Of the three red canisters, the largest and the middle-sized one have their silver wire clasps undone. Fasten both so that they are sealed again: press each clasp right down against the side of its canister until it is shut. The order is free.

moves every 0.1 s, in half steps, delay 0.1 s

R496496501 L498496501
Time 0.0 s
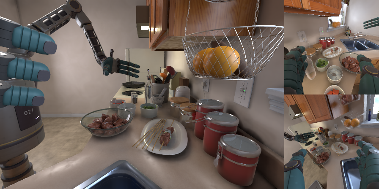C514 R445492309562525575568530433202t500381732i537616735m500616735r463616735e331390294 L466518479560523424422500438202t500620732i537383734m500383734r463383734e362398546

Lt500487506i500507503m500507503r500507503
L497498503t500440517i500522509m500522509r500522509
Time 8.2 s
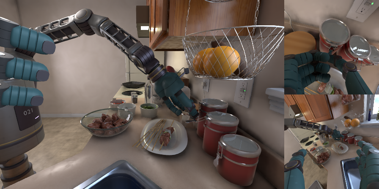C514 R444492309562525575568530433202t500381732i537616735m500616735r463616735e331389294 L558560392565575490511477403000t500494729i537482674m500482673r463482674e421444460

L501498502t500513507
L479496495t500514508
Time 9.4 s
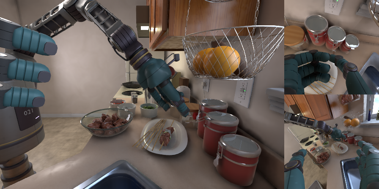C514 R445493309562525575568530433202t500381732i537616735m500616735r463616735e331389294 L540547368563577493508484402000t500501733i537482674m500482673r463482674e414431447

R493494505
hold
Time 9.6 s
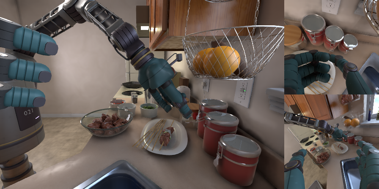C514 R445492309562525575568530433202t500381732i537616735m500616735r463616735e331389295 L540547367563577493509484402000t500500733i537482674m500482673r463482674e414431447

L496496501499502498500
hold
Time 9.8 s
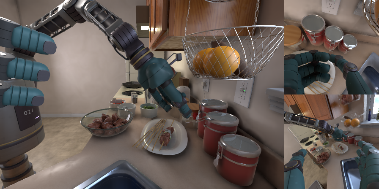C514 R445492309562525575568530433202t500381732i537616735m500616735r463616735e331389295 L540546367563577492508483402000t500500733i537482674m500482673r463482674e414431447

hold
L503506503
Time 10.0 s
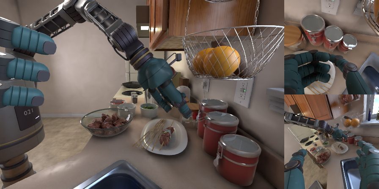C514 R445492309562525575568530433202t500381732i537616735m500616735r463616735e331389294 L540547367564577492508483402000t500500733i537482674m500482673r463482674e414431447

L506520504
R497496503 L508538503
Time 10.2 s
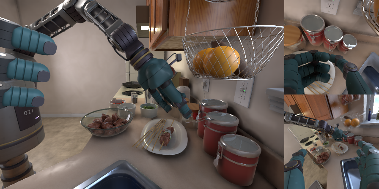C514 R445492309562525575568530433202t500381732i537616735m500616735r463616735e331389294 L540548367563577492508484402000t500500732i537482674m500482673r463482674e415433447

L510544503
L516548502
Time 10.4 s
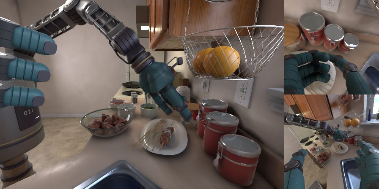C514 R445492309562525575568530433202t500381732i537616735m500616735r463616735e331389294 L541551367563577492508484402000t500500732i537482674m500482673r463482674e415434446

L524548501
L530542501
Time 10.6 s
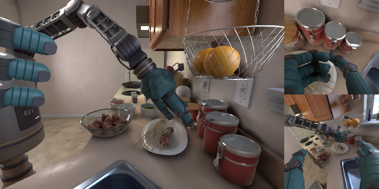C514 R445492309562525575568530433202t500381732i537616735m500616735r463616735e331389295 L544558367563577492508484402000t500500732i537482674m500482673r463482674e417442444

L533532502
L530518501
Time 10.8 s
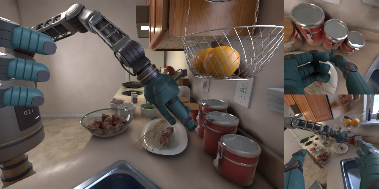C514 R445492309562525575568530433202t500381732i537616735m500616735r463616735e331389295 L546562367563577492508484402000t500500732i537482674m500482673r463482674e418445443

L526510501499500496500
L523502499
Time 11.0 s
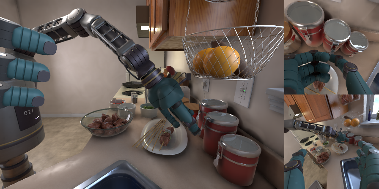C514 R445492309562525574568530433202t500381732i537616735m500616735r463616735e331389295 L550565367563578492508484402000t500500732i537482674m500482673r463482674e419451442

L524498501
L526496501
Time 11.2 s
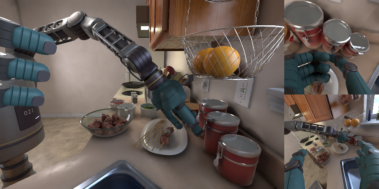C514 R445492309562525575568530433202t500381732i537616735m500616735r463616735e331389295 L553566366563577492508484402000t500499732i537482674m500482673r463482674e419456441

L529498502
L528498500
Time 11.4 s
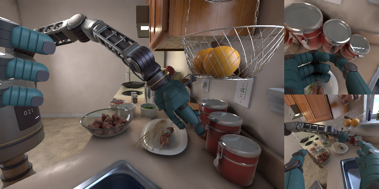C514 R445492309562525575568530433202t500381732i537616735m500616735r463616735e331389295 L556566366563577492508484402000t500499731i537482674m500482673r463482674e419459439

L527498502t500502501
L522496500
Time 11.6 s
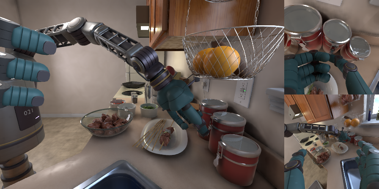C514 R445492309562525575568530433202t500381732i537616735m500616735r463616735e331389295 L558566366563577492508484402000t500498731i537482674m500482673r463482674e419462438

L520494503t500505502
L516494502t500506503
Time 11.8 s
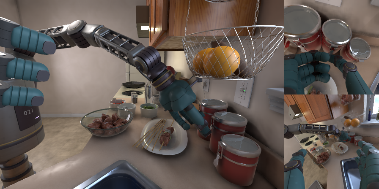C514 R444492309562525575568530433202t500381732i537616735m500616735r463616735e331389295 L559566366562578492508484402000t500495729i537482674m500482673r463482674e419466436

Lt500509505
hold
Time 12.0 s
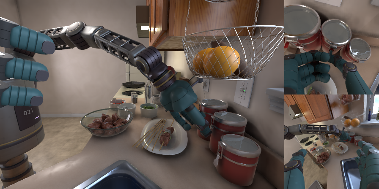C514 R444492309562525575568530433202t500381732i537616735m500616735r463616735e331389294 L560567365562578492509484402000t500494728i537482674m500482673r463482674e419467436

Lt500512507
L508490503t500513507
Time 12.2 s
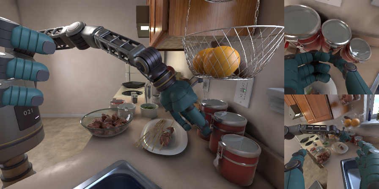C514 R445492309562525575568530433202t500381732i537616735m500616735r463616735e331389294 L560567366563578493509484402000t500494728i537482674m500482673r463482674e419466436

L484486504t500514508
L457482506t500515508
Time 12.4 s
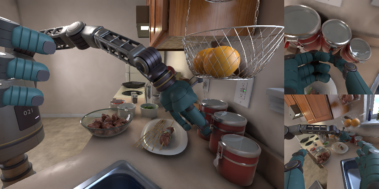C514 R445492309562525575568530433202t500381732i537616735m500616735r463616735e331389294 L559566366563577493509483402000t500496729i537482674m500482673r463482674e419463437

L426468508t500511506e492398529
L402454506t500499500e482384524
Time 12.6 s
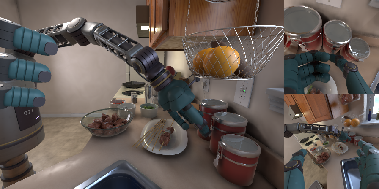C514 R445493309561525575568530434202t500381732i537616735m500616735r463616735e331389294 L555565366564576492508483402000t500507735i537482674m500482673r463482674e419452441

L399434505t500493497e476388520
L410432505t500492496e475410518
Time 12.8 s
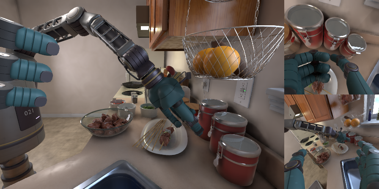C514 R445492309561525575569530434202t500381732i537616735m500616735r463616735e331389294 L545560367566575491507482402000t500507736i537482674m500482673r463482674e416438444

L431438506e478434515
L449454507e485460512
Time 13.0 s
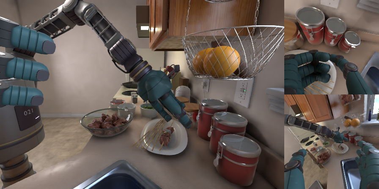C514 R444492309561525575569530434202t500381732i537616735m500616735r463616735e331389294 L537553367566575491507482402000t500502733i537482674m500482673r463482674e412428446

L472472505e494484507
hold
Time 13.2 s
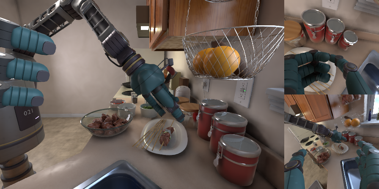C514 R445492309561525575569530434202t500381732i537616735m500616735r463616735e331389294 L532549367565575491507482402000t500501733i537482674m500482673r463482674e411425447

hold
hold
